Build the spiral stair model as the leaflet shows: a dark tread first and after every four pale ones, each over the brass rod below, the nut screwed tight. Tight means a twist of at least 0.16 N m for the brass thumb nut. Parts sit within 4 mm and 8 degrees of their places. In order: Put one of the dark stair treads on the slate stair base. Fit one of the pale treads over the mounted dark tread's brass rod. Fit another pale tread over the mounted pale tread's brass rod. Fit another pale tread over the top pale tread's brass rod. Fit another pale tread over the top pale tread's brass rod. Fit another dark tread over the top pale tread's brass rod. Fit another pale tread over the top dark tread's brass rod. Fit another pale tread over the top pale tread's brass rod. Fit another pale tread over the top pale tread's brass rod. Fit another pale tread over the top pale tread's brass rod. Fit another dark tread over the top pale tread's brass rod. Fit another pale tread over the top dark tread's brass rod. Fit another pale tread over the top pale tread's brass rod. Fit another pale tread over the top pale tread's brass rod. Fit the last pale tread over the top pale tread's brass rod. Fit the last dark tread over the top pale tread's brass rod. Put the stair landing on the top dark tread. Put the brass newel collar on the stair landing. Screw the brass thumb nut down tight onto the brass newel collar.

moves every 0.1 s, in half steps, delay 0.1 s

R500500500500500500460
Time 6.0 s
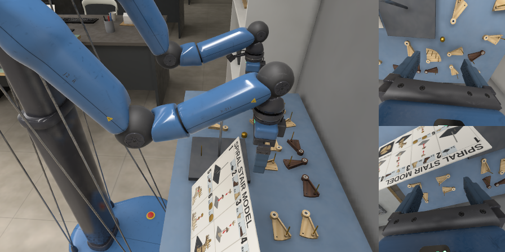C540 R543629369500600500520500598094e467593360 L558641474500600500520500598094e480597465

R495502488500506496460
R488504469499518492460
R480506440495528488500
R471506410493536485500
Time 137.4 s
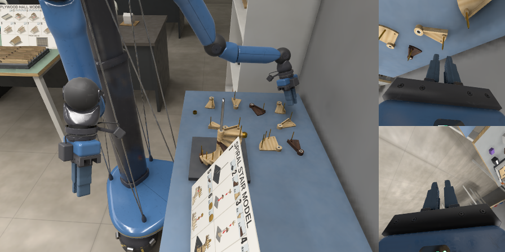C540 R433631341490587451571472436016e413626431 L620682502528587459582500557016e525615521

hold
hold
R498500501
hold
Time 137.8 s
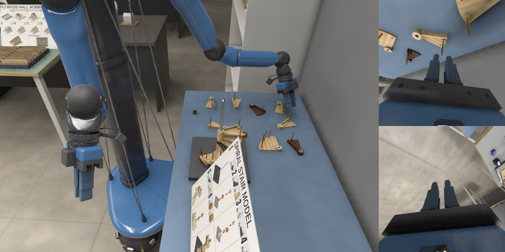C540 R433633341490587451571471436016e413628431 L620684502528587459582500557016e525617521

hold
L503514496
L506530490500498500500
L510544484
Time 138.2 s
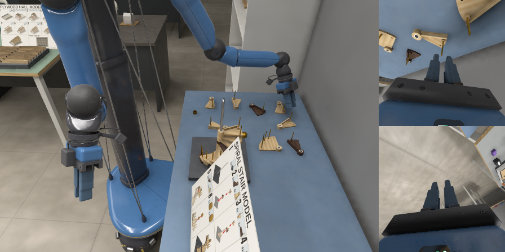C540 R432633341490587451571471436016e413628431 L620686501528587459582500557016e527616520

L513550480
L511540486
L505524493
L501510497
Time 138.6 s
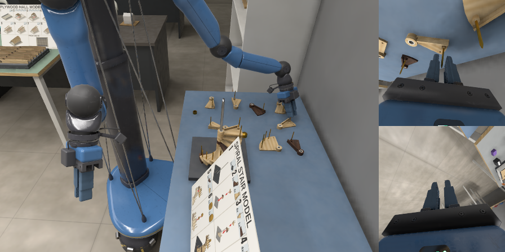C540 R433633341490587451571471436016e413628431 L623695498529587459582500558016e533612520

hold
L500498500
hold
L500500500500500500484
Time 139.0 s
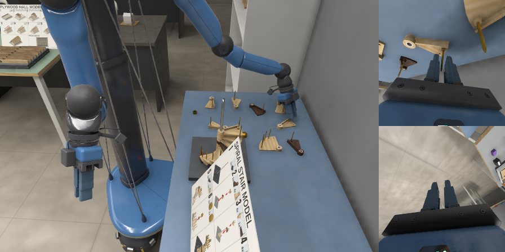C540 R432633341490587451571471436016e413628431 L623696498529587459582500558016e533612519

hold
hold
hold
hold
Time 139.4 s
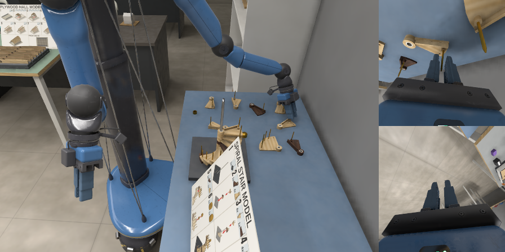C540 R432633341490587451571471436016e413628431 L623696498529587459582500558003e533612519

hold
L500496500
L502476499
L496454497
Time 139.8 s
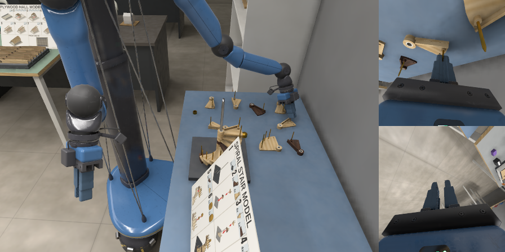C540 R433633341490587451571471436016e413628431 L623694498529587459582500558003e532613519

L477438489
L456430479
L440428467499498498500
L426430458
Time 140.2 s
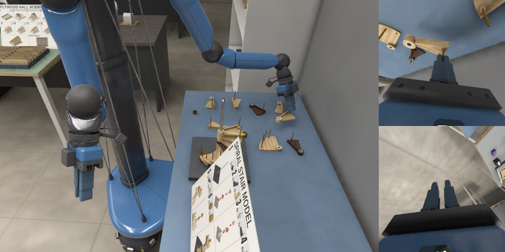C540 R433633341490587451571471436016e413628431 L615679493530587460581499559003e518621518

L419432452498498501500
L417434449499498503500
L417436449
L417436449498498501500
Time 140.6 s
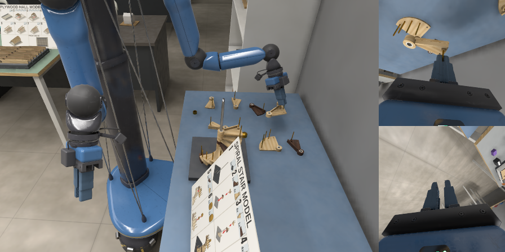C540 R432633341490587451571471435016e413628431 L597664483530587460580499560003e501626516

L417436447
L418436446498498501500
L420434445
L422434444
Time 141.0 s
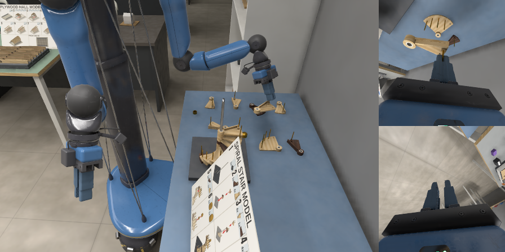C540 R432633341490587451571471436016e413628431 L579649471531586461579500562003e489628516

L434442452
L454456465
L473474477
L489490492
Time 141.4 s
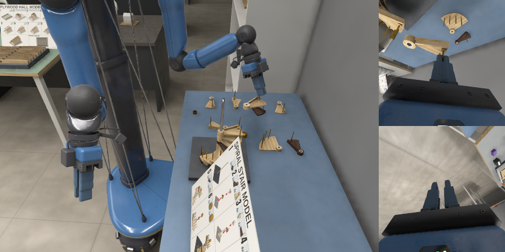C540 R432633341490587451571471436016e413628431 L568640463531586460579500561003e486628516

hold
L500500500
hold
L500500500500498500500
R500498500 L500498500
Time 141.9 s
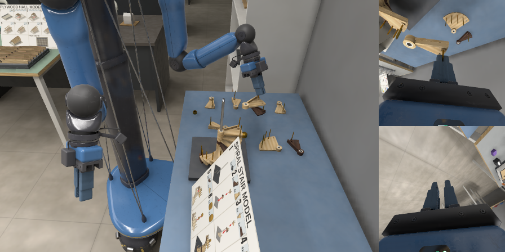C540 R432633341490587451571471436016e413628431 L568639463531586460579500561003e486628516

R500488500e500488500 L500488500e500488500
R500472500e500472500 L500474500e500472500
R500464500e498462501 L500464500e500462500
R498468501e499466503 L498468501e500466500
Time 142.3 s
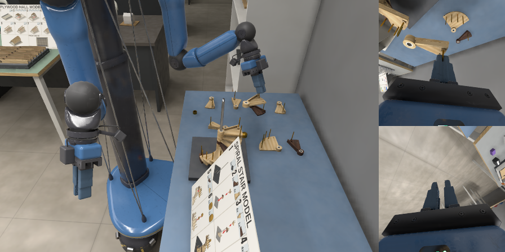C540 R433629341490587451571471436016e414622431 L568635463531586460578500562003e486623516

R498482501e499480503 L498482501e500480500
L500494500
hold
hold
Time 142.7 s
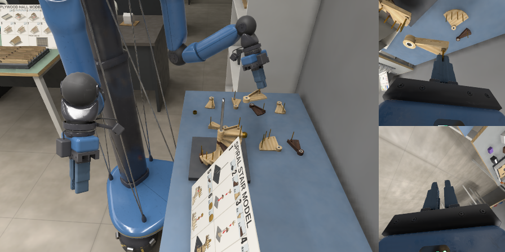C540 R432626341490587451571471435016e413620431 L568632463531586460578500562003e486620516

hold
L497494499
L486474498
L471450494
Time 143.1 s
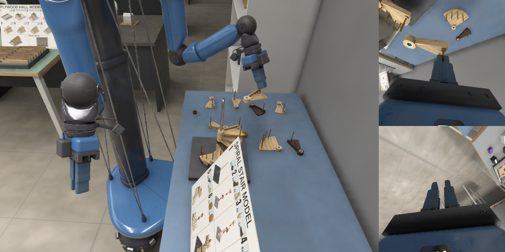C540 R432626341490587451571471436016e413620431 L567631463531586460578500562003e487620516

L447432472
L426428453503498501500
L432448451
L445474455
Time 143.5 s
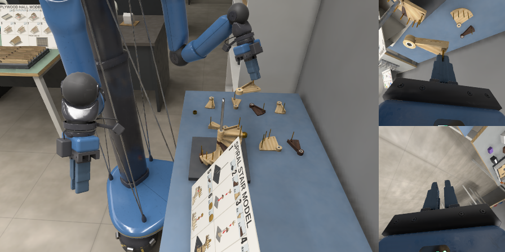C540 R432626341490587451571471436016e413620431 L555617456532587462578499563003e489620513

L470490475
hold
hold
hold
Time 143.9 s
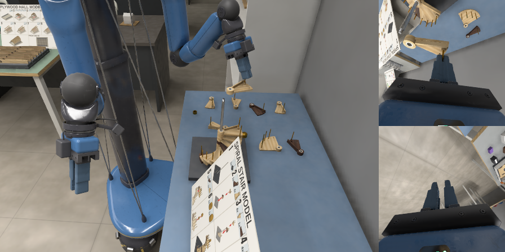C540 R432626341490587451571471436016e413620431 L549615451531587462578500563003e489620512

L489500490
L476502483500498500500
L473504482
L477506484497498499500
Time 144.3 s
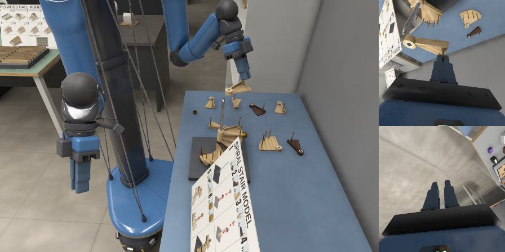C540 R432626341490587451571471436016e413620431 L546615449532587462577500564003e487620513

L484508490
L492508497
L497510499
L500514500
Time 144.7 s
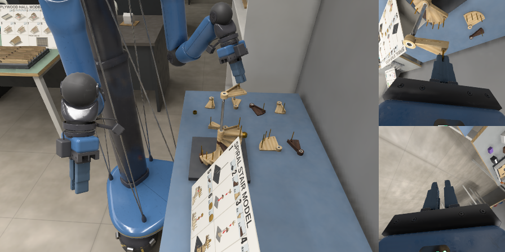C540 R432626341490587451571471436016e413620431 L543617447532586461577500564003e485620515

L500514500
L498514501
hold
hold
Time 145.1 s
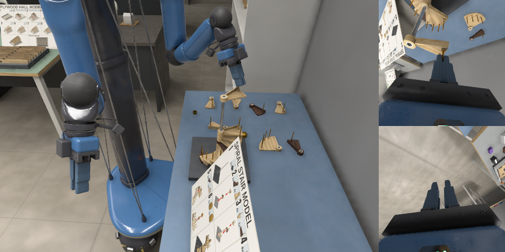C540 R432626341490587451571471436016e413620431 L543620447532586461577500564003e483620517

hold
hold
L500514500
L500532500
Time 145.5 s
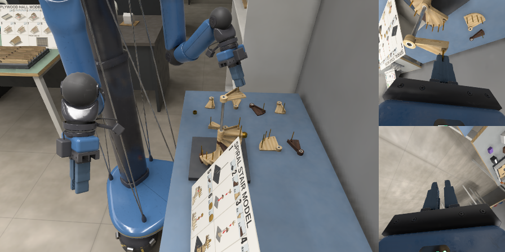C540 R432626341490587451571471436016e413620431 L543621447532586461577500564003e483620517

L500560500
L501580502
L499572503
L498552501500502500500
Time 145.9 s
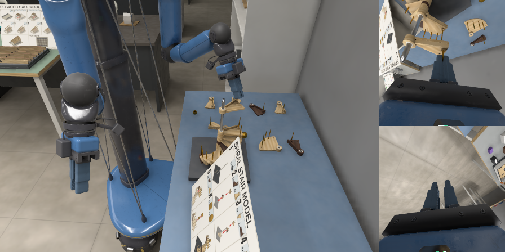C540 R432626341490587451571471436016e413620431 L543636447532586461577500564003e477620524

L500526500
L500508500
hold
hold
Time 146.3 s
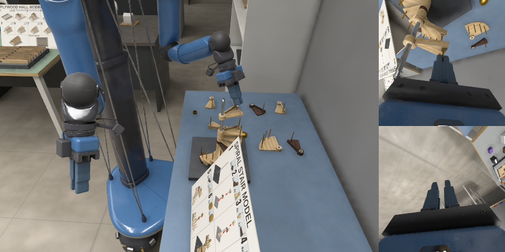C540 R432626341490587451571471436016e413620431 L543640447532586461577500563003e476620526

L500506500
L500512500500498500500
L499516503
L500520500
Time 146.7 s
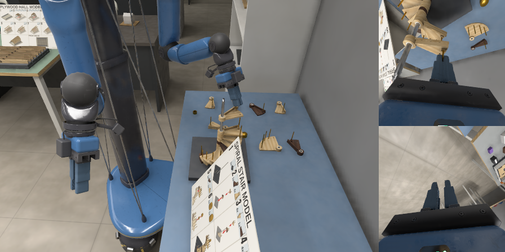C540 R432626341490587451571471436016e413620431 L543642447532587462577500564003e475620526

L500530500500502500500
L500538500
L502542499500502500500
L501540497500502500500
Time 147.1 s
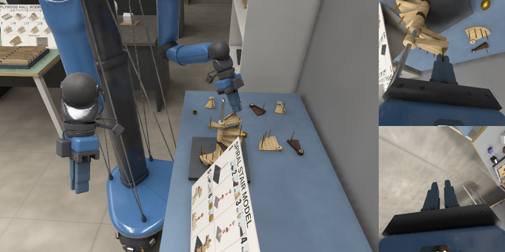C540 R432626341490587451571471436016e413620431 L543650447531587461578500563003e473619528

L500530500
L500518500
hold
hold
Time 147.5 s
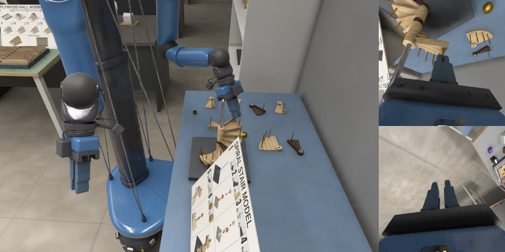C540 R432626341490587451571471436016e413620431 L543655447531587461578500563003e473619529

L500500500
hold
L500500500500502500513
hold
hold
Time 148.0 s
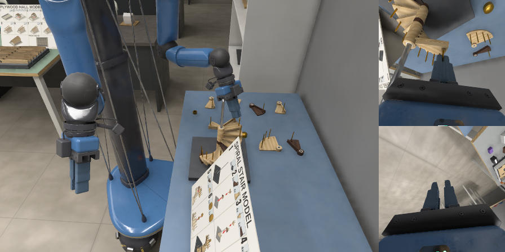C540 R432626341490587451571471436016e413620431 L543655447531587461578500562003e473619529

hold
hold
hold
L500496500
L500478500
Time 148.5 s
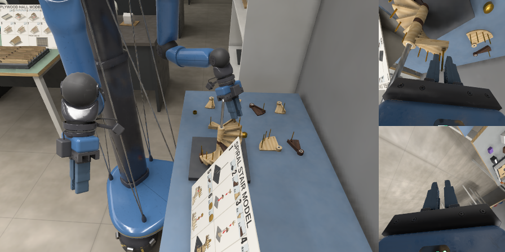C540 R432626341490587451571471436016e413620431 L543655447531587461578500562016e473619529

L500456500
L501440502500496500500
L510436506500490500500
L546464522500476500500
